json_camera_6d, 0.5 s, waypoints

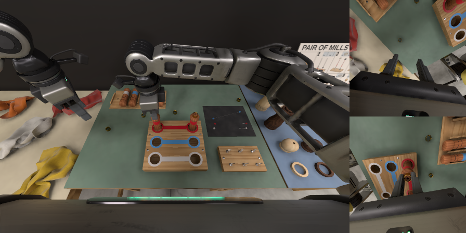R -75 -10 431, 0 57 82, -11 -82 57, 19. L -290 -19 369, 0 57 82, 64 63 -44, 50. Base. Head 0 55. Camera 487, 0 -57 -82
{"right": {"position": [-0.075, -0.010, 0.431], "rotation": [-0.994, 0.086, -0.061, -0.106, -0.817, 0.567], "gripper": 0.019}, "left": {"position": [-0.290, -0.019, 0.369], "rotation": [0.765, -0.528, 0.370, 0.644, 0.627, -0.438], "gripper": 0.050}, "base": [0.000, 0.000, 0.000], "head": [0.000, 0.959]}

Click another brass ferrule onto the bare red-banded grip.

{"right": {"position": [-0.075, -0.007, 0.433], "rotation": [-0.994, 0.087, -0.061, -0.107, -0.814, 0.572], "gripper": 0.034}, "left": {"position": [-0.290, -0.019, 0.369], "rotation": [0.765, -0.528, 0.370, 0.644, 0.627, -0.438], "gripper": 0.050}, "base": [0.000, 0.000, 0.000], "head": [0.000, 0.958]}
